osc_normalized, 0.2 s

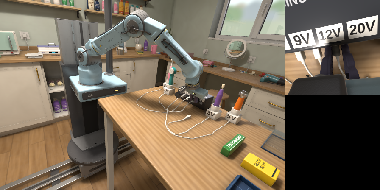R 594 396 44, -1 39 -92, 100 1 -1, 16. Base. Camera 969 -250 366, -72 55 -42, 58 81 8

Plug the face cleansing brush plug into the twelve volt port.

[0.000, 0.000, 0.000, 0.000, 0.000, 0.000, 0.40, 0.000, 0.000, 0.000]
